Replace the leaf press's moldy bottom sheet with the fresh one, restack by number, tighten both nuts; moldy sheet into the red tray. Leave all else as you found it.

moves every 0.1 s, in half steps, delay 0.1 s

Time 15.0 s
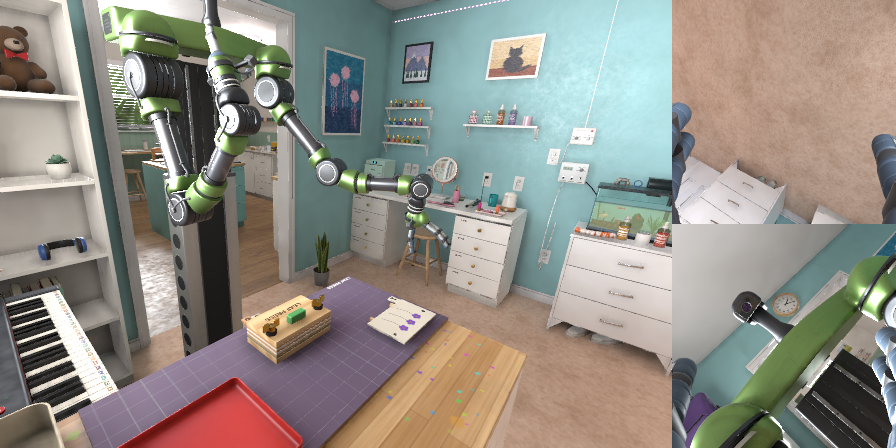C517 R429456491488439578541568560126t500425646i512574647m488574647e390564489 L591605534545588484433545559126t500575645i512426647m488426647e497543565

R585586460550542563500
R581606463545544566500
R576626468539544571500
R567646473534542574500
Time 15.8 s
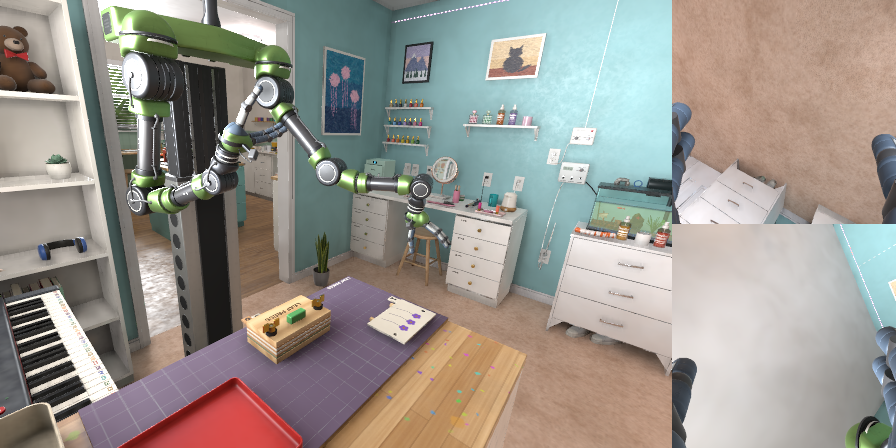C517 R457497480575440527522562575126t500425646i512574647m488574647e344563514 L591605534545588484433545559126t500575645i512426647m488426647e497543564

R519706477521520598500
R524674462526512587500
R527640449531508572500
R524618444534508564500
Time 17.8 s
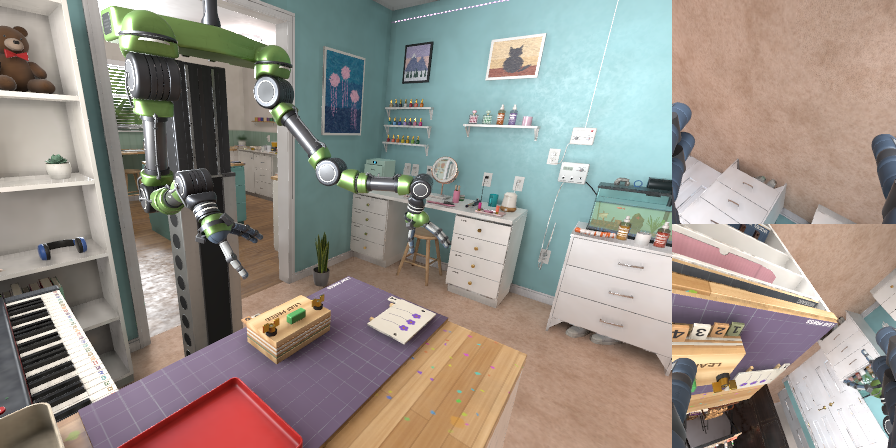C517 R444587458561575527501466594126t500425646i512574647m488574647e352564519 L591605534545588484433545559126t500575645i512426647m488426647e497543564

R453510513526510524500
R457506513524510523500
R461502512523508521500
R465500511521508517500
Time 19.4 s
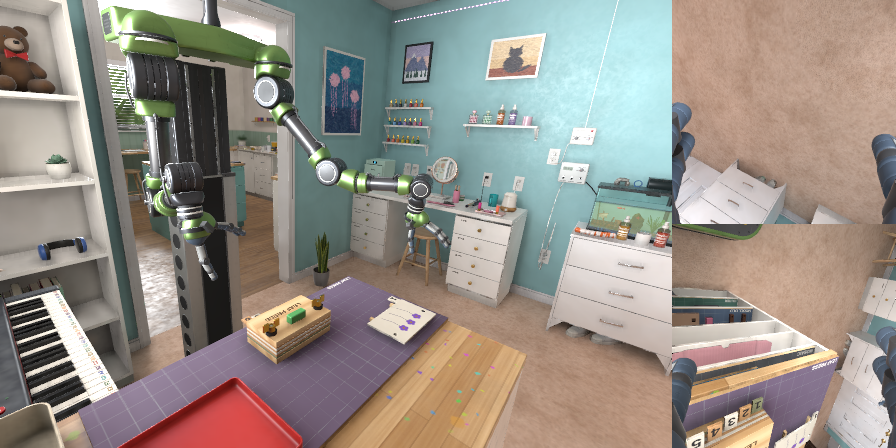C517 R427589463542578547528440575126t500425646i512574647m488574647e359566514 L591605534545588484433545559126t500575645i512426647m488426647e497543564

hold
hold
hold
R496498503
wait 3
L496498501t500499500i500501500m500501500
L490498500500504500500t500491500i500509500m500509500
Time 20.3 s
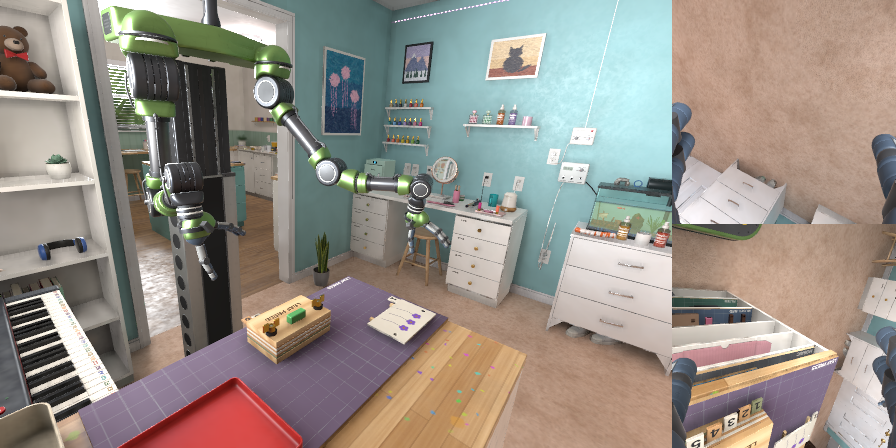C517 R427589463542578547528440575126t500425646i512574647m488574647e359566514 L591605534545588484433545559126t500575645i512426647m488426647e497543564

L478496499498510498500t500488500i500512500m500512500
L455492497496520499500t500489500i500511500m500511500
L434488494496528499500t500493501i500505501m500505501
L414488491494538499500t500498500i500502500m500502500
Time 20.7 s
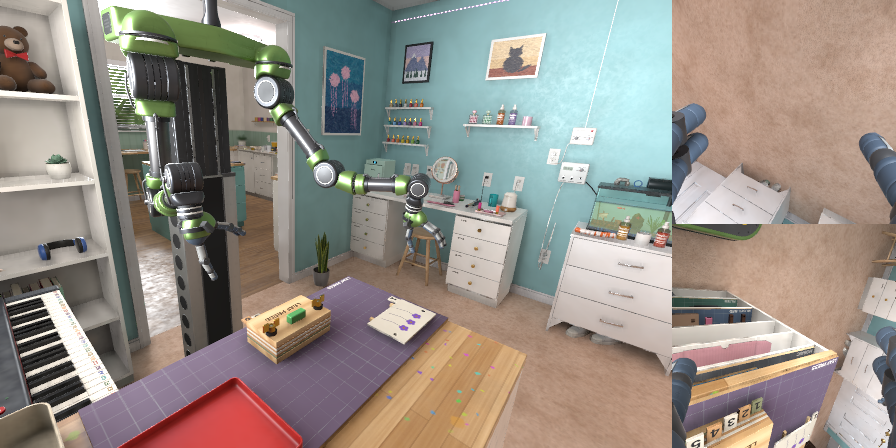C517 R427589463542578547528440575126t500425646i512574647m488574647e359566514 L588605534545587481437546562110t500564646i512437647m488437647e493546566

L403486491493542497500t500492501i500506501m500506501
L399486489493546497500t500482501i500515501m500515501
L397486490493546497500t500498500i500501500m500501500
R498500500 L397486490493546497500t500506499i500495499m500495499
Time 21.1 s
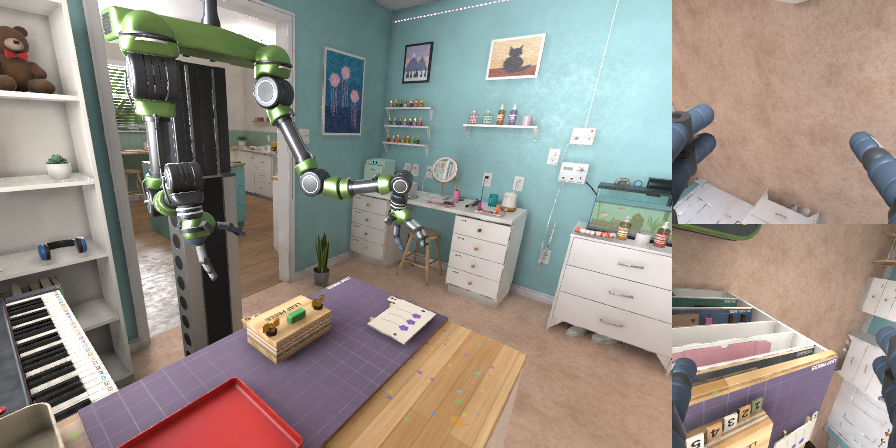C517 R426589463542578547528440575126t500425646i512574647m488574647e359566514 L572603532540586468454549574094t500555647i512444648m488444648e479556570

L397486490491546497500t500511498
L399486487491548497500
L399486487491548497500
L399486487493546497500
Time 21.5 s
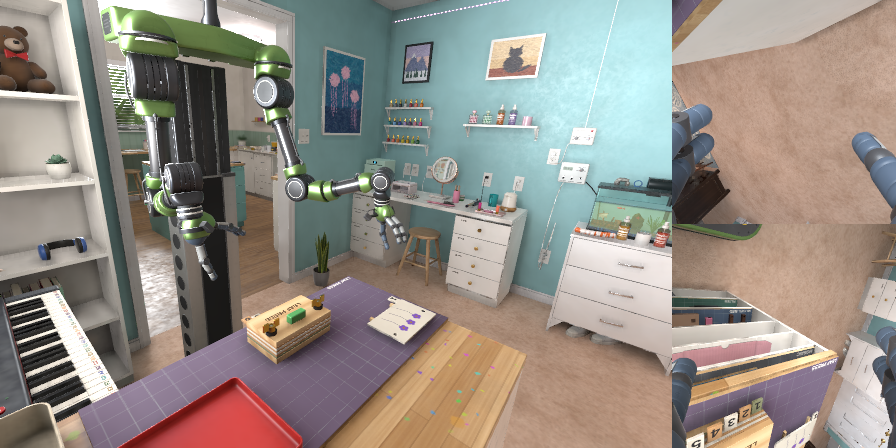C517 R426589463542578547528440575126t500425646i512574647m488574647e359566514 L555600529530583454477553581104t500561646i512440647m488440647e465562575

L399486489494546499500
L399488489492546499500
L399488489492548499500
L399488489491548497500
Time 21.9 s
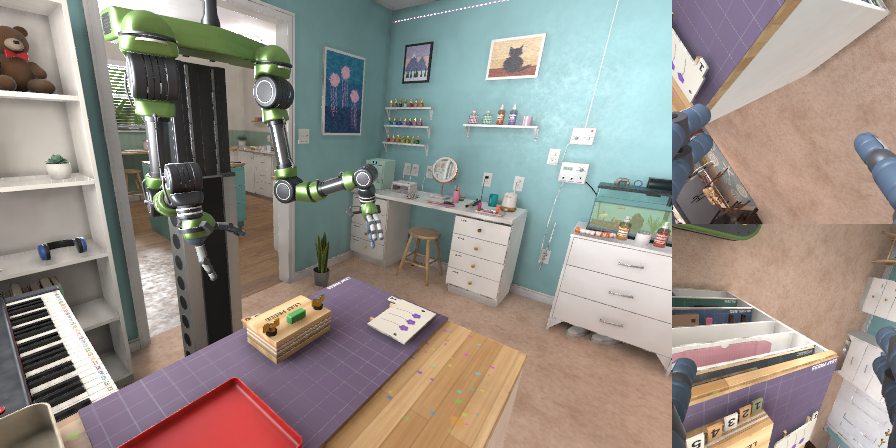C517 R426589463542578547528440575126t500425646i512574647m488574647e359566514 L539598526519581445498556583105t500561645i512439647m488439647e453566580

L399486487491546497500
L399486487491546497500
L399486487493546497500
L399486487493548497500
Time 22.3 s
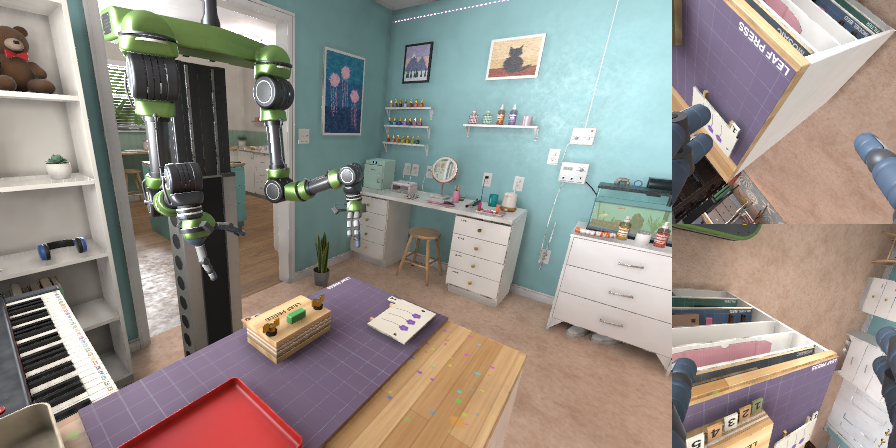C517 R426589463542578547528440575126t500425646i512574647m488574647e359566514 L519596523502578438524560576105t500561645i512439647m488439647e442567585

L401486487491548497500
L401486487492546499500
L399486487492546499500
L399486487494546499500
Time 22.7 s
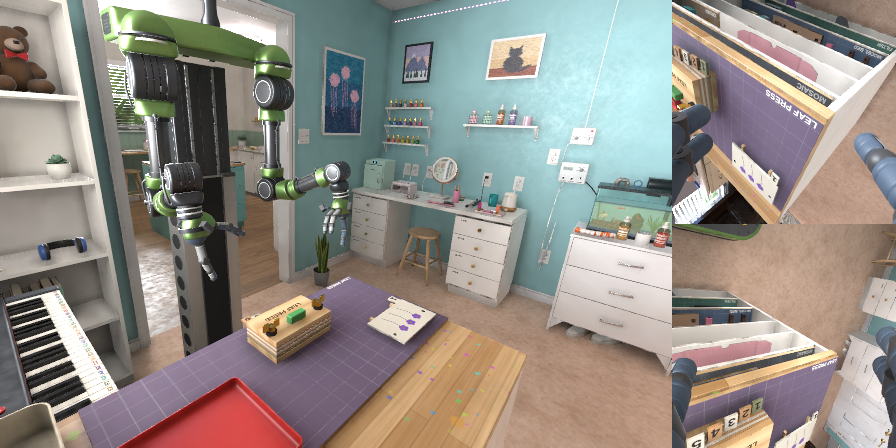C517 R426589463542578547528440575126t500425646i512574647m488574647e359566514 L502594520486576436546562564105t500561645i512439647m488439647e434567591

L399486487491548497500
L401486487491548497500
L401486487491546497500
L407486488494542499500
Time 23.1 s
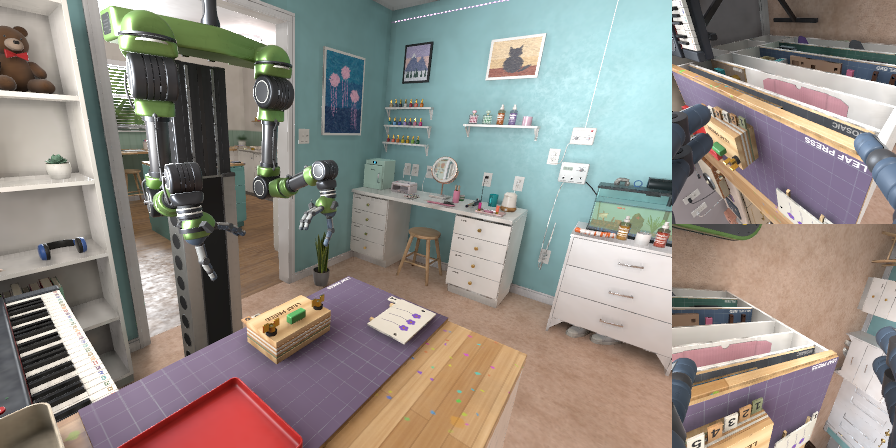C517 R426589463542578547528440575126t500425646i512574647m488574647e359566514 L484591517469573440562564546105t500561645i512439647m488439647e428566596

L415488489494538499500
L436492492494530499500
L457494495496520499500
L475496498498512500500
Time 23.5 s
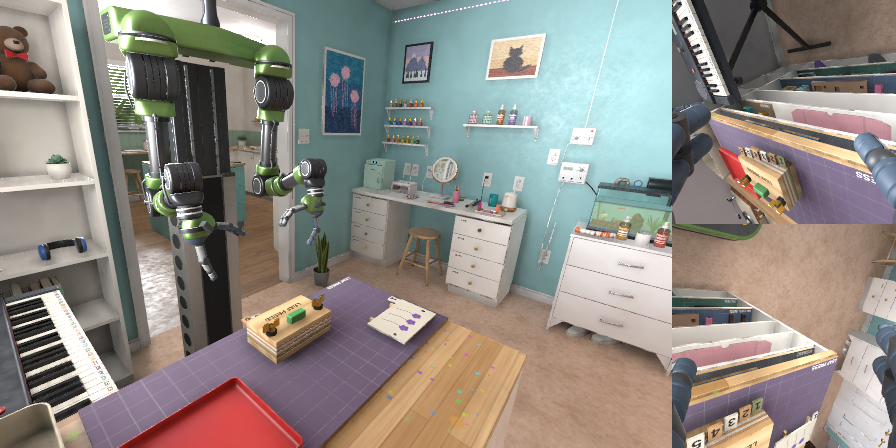C517 R426589463542578547528440575126t500425646i512574647m488574647e359566514 L469589515457572446572564528105t500561645i512439647m488439647e426565601

hold
hold
hold
hold
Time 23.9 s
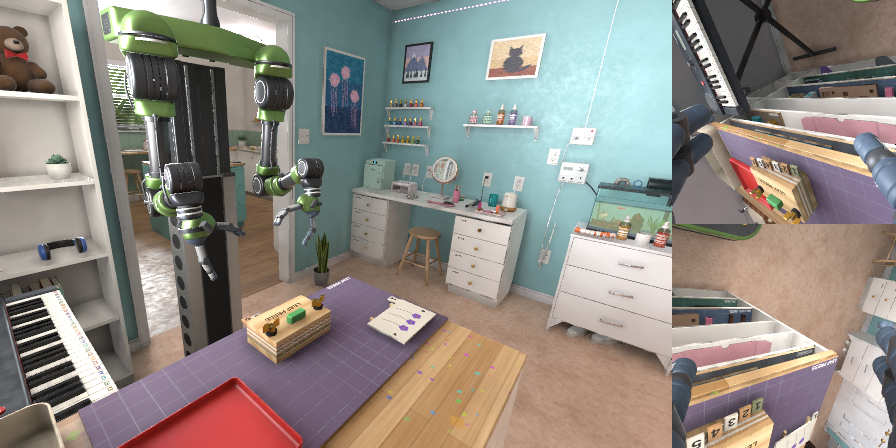C517 R426589463542578547528440575126t500425646i512574647m488574647e359566514 L466589514454572448573564523105t500561645i512439647m488439647e426565602

B502498501
B509491503
B519481507
B529472510
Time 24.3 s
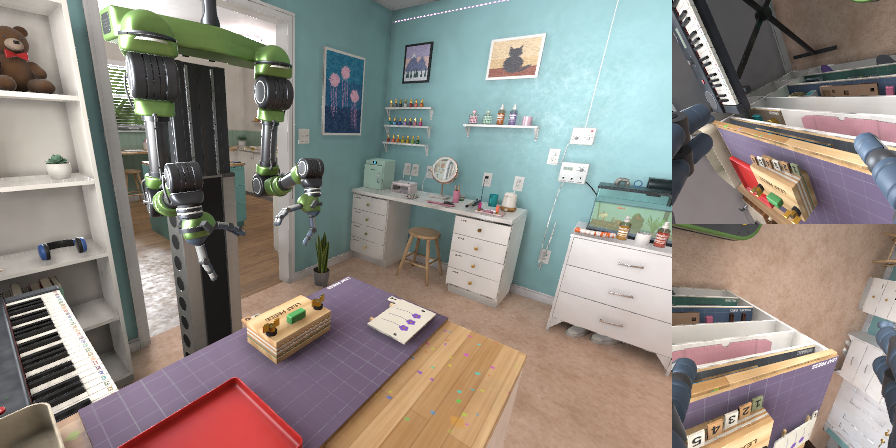C517 R427588461542578547528440575126t500425646i512574647m488574647e359566512 L466589513454571447573564523105t500561645i512439647m488439647e426565600

B536465513
L502502488 B542460514
B544457516
B544458516
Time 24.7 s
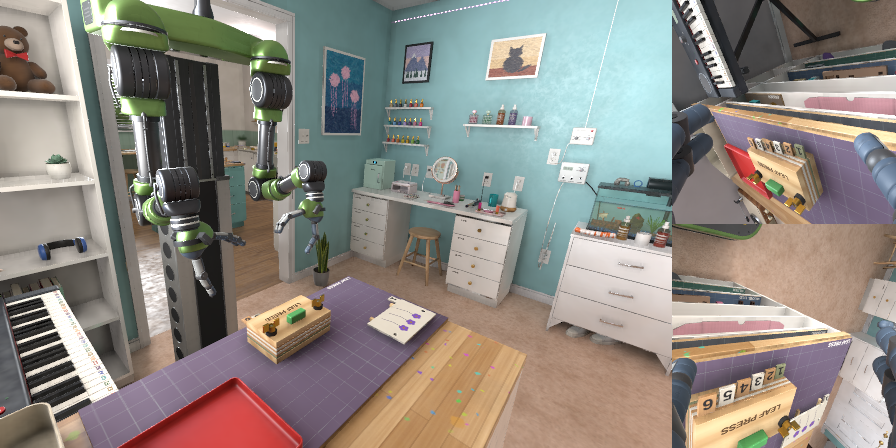C517 R434589439540578549525440576126t500425646i512574647m488574647e364566491 L471589492456572446572564527105t500561645i512439647m488439647e427565581

B542460515
B537465513
B530471511
B521479508
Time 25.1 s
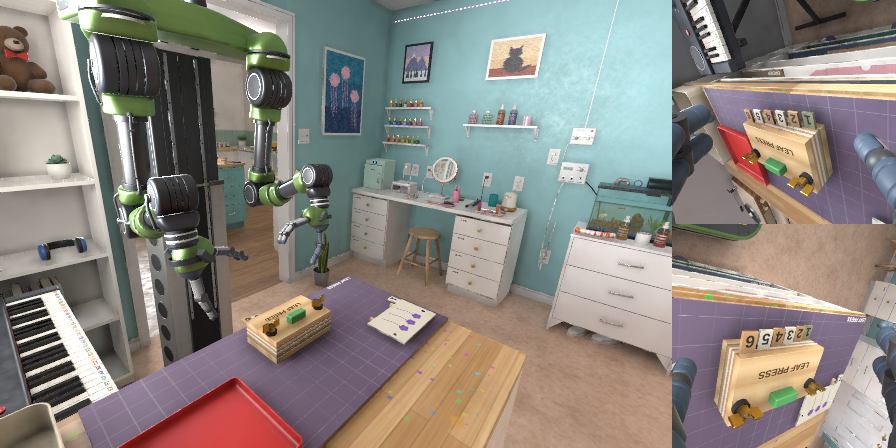C517 R442589417538578551522440577126t500425646i512574647m488574647e370566465 L477589472459572444571564530105t500561645i512439647m488439647e429565558

B511489504
hold
hold
hold
